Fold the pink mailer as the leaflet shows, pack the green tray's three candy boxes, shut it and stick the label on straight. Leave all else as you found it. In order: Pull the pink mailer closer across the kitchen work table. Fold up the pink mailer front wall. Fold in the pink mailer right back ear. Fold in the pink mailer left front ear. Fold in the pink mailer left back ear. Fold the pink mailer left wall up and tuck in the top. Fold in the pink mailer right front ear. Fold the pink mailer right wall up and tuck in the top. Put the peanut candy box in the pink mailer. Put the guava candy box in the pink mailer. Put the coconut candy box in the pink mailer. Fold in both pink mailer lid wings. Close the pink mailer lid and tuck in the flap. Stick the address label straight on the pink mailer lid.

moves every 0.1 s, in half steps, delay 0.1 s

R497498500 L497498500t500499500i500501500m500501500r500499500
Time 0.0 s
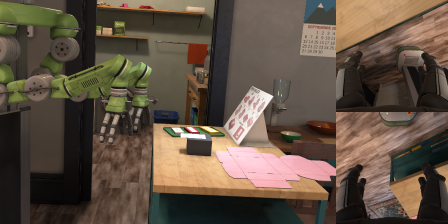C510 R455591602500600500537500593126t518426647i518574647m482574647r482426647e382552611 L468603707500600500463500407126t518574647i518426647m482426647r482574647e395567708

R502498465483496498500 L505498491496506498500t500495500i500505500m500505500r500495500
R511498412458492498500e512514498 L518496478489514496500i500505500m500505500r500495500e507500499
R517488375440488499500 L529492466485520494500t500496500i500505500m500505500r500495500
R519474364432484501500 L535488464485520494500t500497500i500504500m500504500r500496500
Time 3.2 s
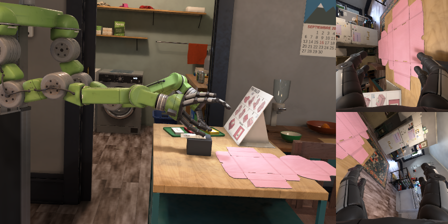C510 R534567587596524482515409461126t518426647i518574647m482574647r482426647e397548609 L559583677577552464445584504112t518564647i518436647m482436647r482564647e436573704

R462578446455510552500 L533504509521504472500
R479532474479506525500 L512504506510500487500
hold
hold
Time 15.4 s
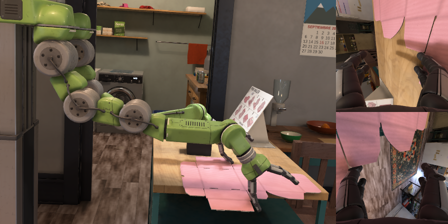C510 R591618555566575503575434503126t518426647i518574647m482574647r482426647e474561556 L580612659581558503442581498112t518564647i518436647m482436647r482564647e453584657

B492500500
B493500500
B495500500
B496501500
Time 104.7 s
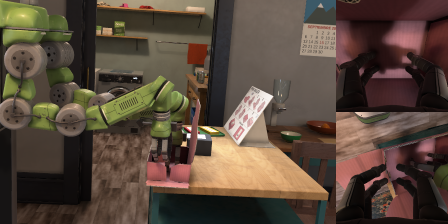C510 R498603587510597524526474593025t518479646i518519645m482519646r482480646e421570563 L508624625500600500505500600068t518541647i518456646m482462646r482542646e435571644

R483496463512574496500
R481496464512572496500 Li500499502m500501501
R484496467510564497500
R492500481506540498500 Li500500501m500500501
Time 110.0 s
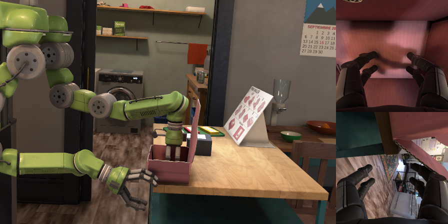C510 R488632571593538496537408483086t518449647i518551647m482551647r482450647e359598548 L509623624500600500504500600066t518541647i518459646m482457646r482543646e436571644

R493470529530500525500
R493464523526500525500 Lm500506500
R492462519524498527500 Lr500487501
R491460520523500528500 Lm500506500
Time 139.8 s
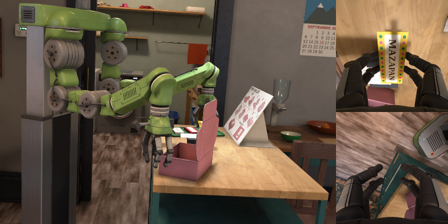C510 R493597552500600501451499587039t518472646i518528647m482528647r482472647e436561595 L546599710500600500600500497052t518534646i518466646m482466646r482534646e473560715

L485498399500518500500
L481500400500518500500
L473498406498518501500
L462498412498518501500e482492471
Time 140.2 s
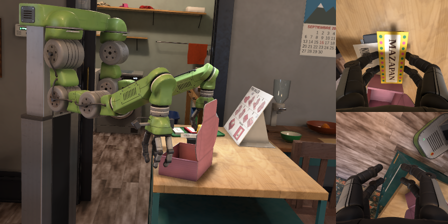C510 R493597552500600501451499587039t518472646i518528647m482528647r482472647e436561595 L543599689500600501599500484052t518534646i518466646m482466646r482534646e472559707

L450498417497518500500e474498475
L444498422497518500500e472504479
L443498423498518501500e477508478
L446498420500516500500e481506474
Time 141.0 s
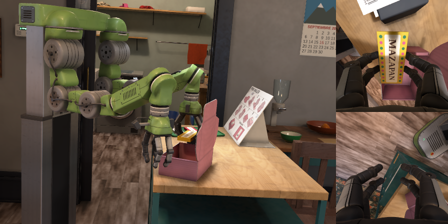C510 R493597552500600501451499587039t518472646i518528647m482528647r482472647e436561595 L523599653500600501593500464052t518534646i518466646m482466646r482534646e463560696

L481504410
L494512413
L506526425
L513540443
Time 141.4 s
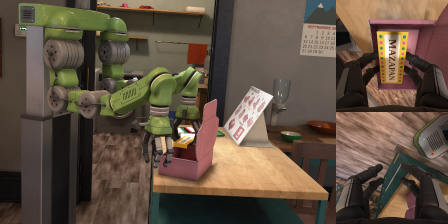C510 R493597552500600501451499587039t518472646i518528647m482528647r482472647e436561595 L520601634499600501593501464052t518534646i518466646m482466646r482534646e466558686

L510558468
L505568491
L501568502
L501558504
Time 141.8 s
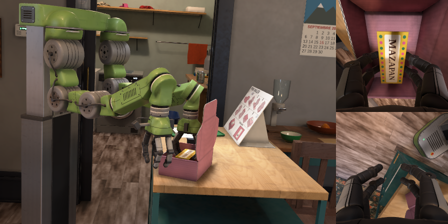C510 R493597552500600501451499587039t518472646i518528647m482528647r482472647e436561595 L522614627499600501593501464052t518534646i518466646m482466646r482534646e469563680

L501546504
L501534504
L500518503
hold
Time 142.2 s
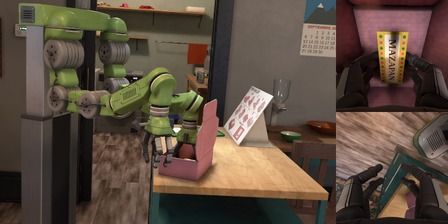C510 R493597552500600501451499587039t518472646i518528647m482528647r482472647e436561595 L523623627499600500593500464052t518534646i518466646m482466646r482534646e468569681

hold
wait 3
L499498506
hold
hold
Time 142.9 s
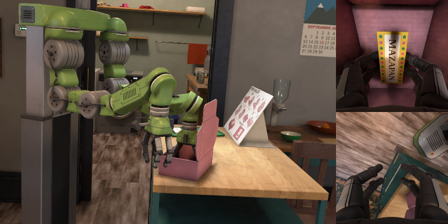C510 R493597552500600501451499587039t518472646i518528647m482528647r482472647e436561595 L523623627500600500593500464052t518534646i518466646m482466646r482534646e468569681

hold
L500498503t500494499i500510498m500509499r500491498
Lt500499500i500501500m500501500r500499500
Lt500501500i500499500m500499500r500501500
Lt500501500i500499500m500499500r500501500
Lt500502500i500499500m500499500r500502500
Lt500502500i500498500m500498500r500502500
Lt500508500i500492500m500492500r500508500
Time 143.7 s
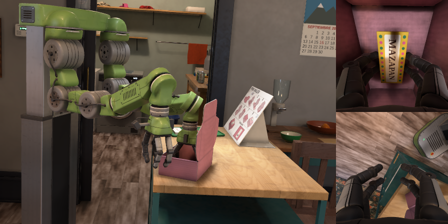C510 R493597552500600501451499587039t518472646i518528647m482528647r482472647e436561595 L523623628500600500593500464057t518536647i518464646m482464647r482537646e468569682

Lt500509500i500490500m500490500r500509500
hold
Li500496500
hold
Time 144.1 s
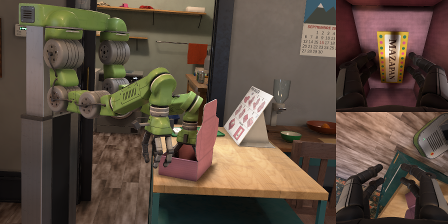C510 R493597552500600501451499587039t518472646i518528647m482528647r482472647e436561595 L523623628500600500593500464075t518545647i518455647m482455647r482545646e468569682

hold
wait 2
L498478504
L498438504
L498408504
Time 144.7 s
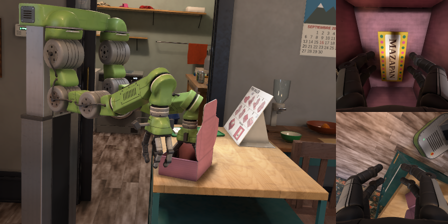C510 R493597552500600501451499587039t518472646i518528647m482528647r482472647e436561595 L523620628500600500593500464076t518546647i518454647m482454647r482546646e468569682

L496398508
L493414526
L487442560
L488468587
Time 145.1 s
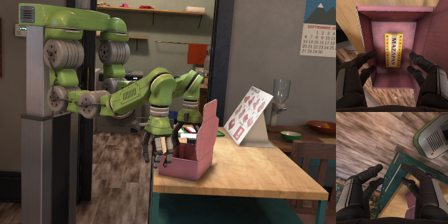C510 R493597552500600501451499587039t518472646i518528647m482528647r482472647e436561595 L522601631500600499593500464076t518546647i518454647m482454647r482546646e468559682

L501484600
L517494604
L529500603
L536502599501498502500
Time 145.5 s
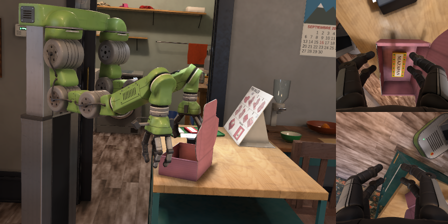C510 R493596552500600501451499587039t518472646i518528647m482528647r482472647e436561595 L523598652500600499593500464076t518546647i518454647m482454647r482546646e463559693

L541502595501492502500
L546500594500488500500
L548500595502486499500
L549498592502484499500
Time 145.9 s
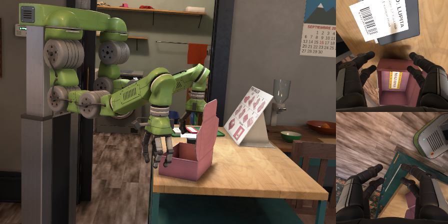C510 R493597552500600501451499587039t518472646i518528647m482528647r482472647e436561595 L533599672499600499595500470076t518546647i518454647m482454647r482546646e465559701

L547498593502484499500
L538500595502484499500
L526500599502484499500
L515500601502484499500
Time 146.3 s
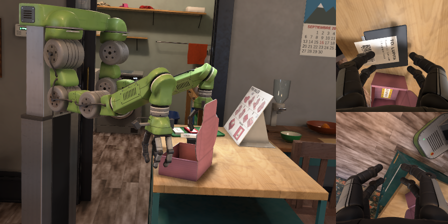C510 R493597552500600501451499587039t518472646i518528647m482528647r482472647e436561595 L542599691500600499598500481076t518546647i518454647m482454647r482546646e470559707

L509500603502484499500
L505500604500484500500
L503500606500484500500
L499500604503484500500e506508533
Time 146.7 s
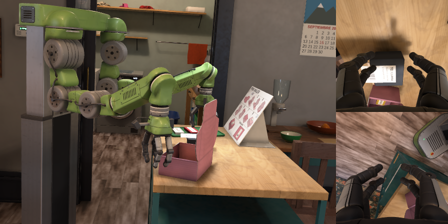C510 R493597552500600501451499587039t518472646i518528647m482528647r482472647e436561595 L544599713500600499600500493076t518546647i518454647m482454647r482546646e471560714

Re502498499 L488500603503484500500e501512533
L482498602502484499500
L478498603502484499500
L478500603500484500500
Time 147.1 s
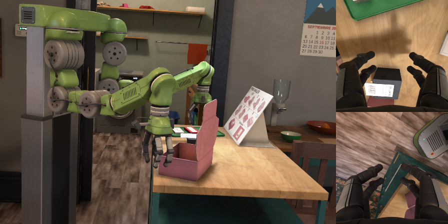C510 R493597552500600501451499587039t518472646i518528647m482528647r482472647e436561595 L542599735500600499600500505076t518546647i518454647m482454647r482546646e471561722

L479502602500486500500
L485502602503486500500e506492536
L491502603503486500500e511486540
L493506603502486499500e516488541
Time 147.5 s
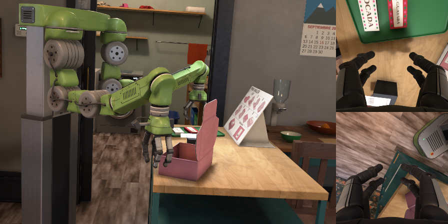C510 R493596552500600501451499587039t518472646i518528647m482528647r482472647e436561595 L539599757500600499599500516076t518546647i518454647m482454647r482546646e470561730

L495506602502486499500e518494545
Re502498499 L495504602502486499500e522498549
L496504603502486499500
L497504585502488499500
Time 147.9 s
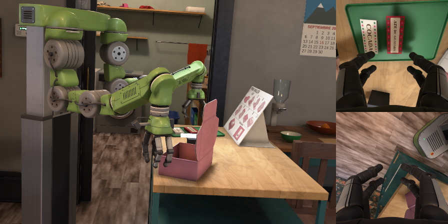C510 R493597552500600501451499587039t518472646i518528647m482528647r482472647e436561595 L538601779500600499597501526076t518546647i518454647m482454647r482546646e474559740

L497500544
L498498510
hold
hold
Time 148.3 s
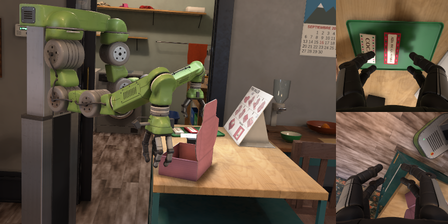C510 R493596553500600501451499587039t518472646i518528647m482528647r482472647e435561595 L538602788500600499596500529076t518546647i518454647m482454647r482546646e476558746

hold
hold
L497500497
hold
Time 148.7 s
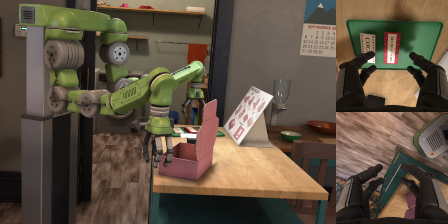C510 R493596552500600501451499587039t518472646i518528647m482528647r482472647e435561595 L538602788500600499596500529076t518546647i518454647m482454647r482546646e476559745

hold
hold
L499532498501502502500t500499500i500501500m500501500r500499500
L500566500501506502500t500495500i500506500m500507500r500493500
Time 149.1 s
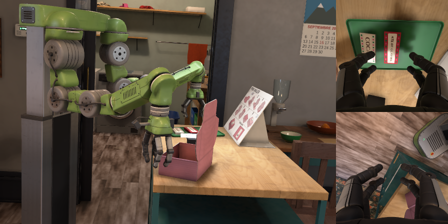C510 R493596552500600501451499587039t518472646i518528647m482528647r482472647e435561596 L538602787500600500596500529076t518546647i518454647m482454647r482546646e476559745

L498582501t500498500i500502500m500502500r500497500
L500572503502504499500t500497500i500504500m500504500r500496500
L498560501t500499500i500501500m500500501r500501500
L499542498m500501500
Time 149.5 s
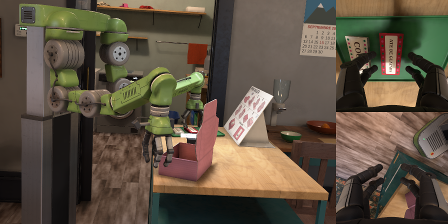C510 R494596553500600501451499587039t518472646i518528647m482528647r482472647e435561595 L538619788499600500597501526069t518542647i518457647m482458647r482542646e476567745

L497522497m500499500r500501500
hold
L497498500
hold
Lt500497500i500503500m500503500r500497500
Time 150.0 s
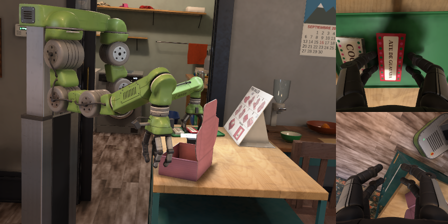C510 R493596552500600501451499587039t518472646i518528647m482528647r482472647e435561596 L538623787500600500597500526068t518542647i518458647m482457647r482542646e475570744

Lt500495500i500505500m500505500r500495500
Lt500495500i500505500r500495500
Lt500495500i500505500m500505500r500495500
Lt500495500i500505500m500505500r500495500
Lt500495500i500505500m500505500r500495500
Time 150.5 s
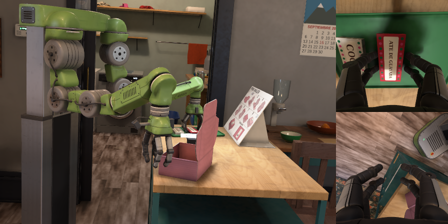C510 R493596552500600501451499587039t518472646i518528647m482528647r482472647e435561595 L538623788500600500597500526058t518536647i518462647m482462647r482538646e475570744

Lt500495500i500505500m500505500r500495500
Lt500500499i500500499m500505500r500495500
Lt500498500i500503500m500503500r500498500
Lt500493498i500510498m500510498r500492498
Lt500488498i500517497m500516497r500485497
Lt500487497i500519496m500518496r500483496
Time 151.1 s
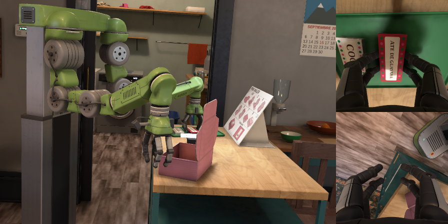C510 R493596552500600501451499587039t518472646i518528647m482528647r482472647e435561595 L538623788499600500597500526050t518532646i518466646m482466647r482532646e475570744

Li500518496
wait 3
L499472498
L499442498
L499420496
L497418487500502500500
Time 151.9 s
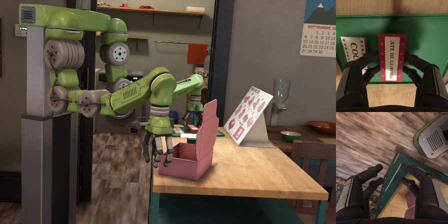C510 R494596553500600500451499587039t518472646i518528647m482528647r482472647e435561596 L538618788500600501597500526049t518532646i518467646m482467646r482532646e475568744

L500432462500506500500
L500452433498508501500
L502470413498510501500
L506478403500512500500
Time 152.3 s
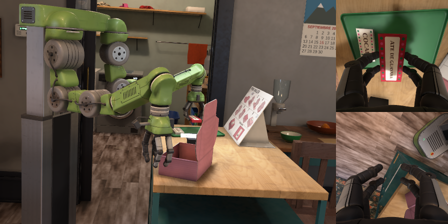C510 R493596553500600500451500587039t518472646i518528647m482528647r482472647e435561596 L539604780500600501597500523049t518532646i518467646m482467646r482532646e475561741

L505482398500514500500
L502482398498514501500
L505484398498512501500
L508488398497512500500
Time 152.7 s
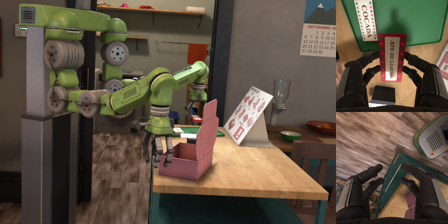C510 R493597552500600501451499587039t518472646i518528647m482528647r482472647e435561596 L540600760500600501599500514049t518532646i518467646m482467646r482532646e471560731

L511494399497514500500
L512498400498514501500
L513498399498514501500
L512498400498514501500
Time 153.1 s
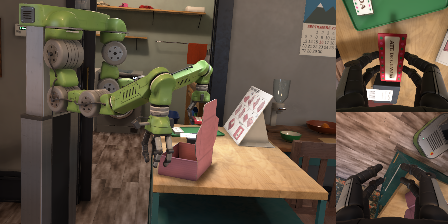C510 R493596552500600501451499587039t518472646i518528647m482528647r482472647e435561596 L543599738500600501600500504049t518532646i518467646m482467646r482532646e470558723

L509498400499516498500
L504498399499516498500
L496498400498514501500
L490498402498514501500
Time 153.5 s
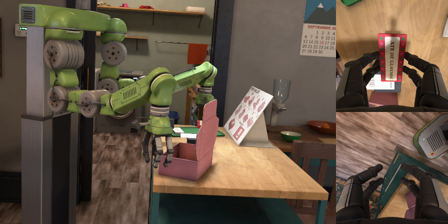C510 R493597552500600501451499587039t518472646i518528647m482528647r482472647e435561596 L545599717500600501600500493049t518532646i518467646m482467646r482532646e471558716

L488498402499514498500
L486498400499514498500
L480498403498514501500
L471498407498514501500
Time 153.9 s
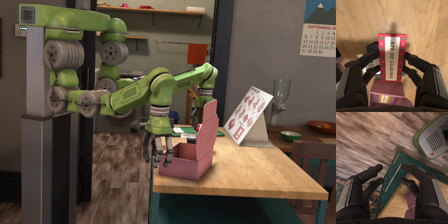C510 R493597552500600501451499587039t518472646i518528647m482528647r482472647e435561596 L543599696500600501598500483049t518532646i518467646m482467646r482532646e470557709

L461498413499514498500
L452498418499514498500
L449498421498514501500
L449498421498514501500
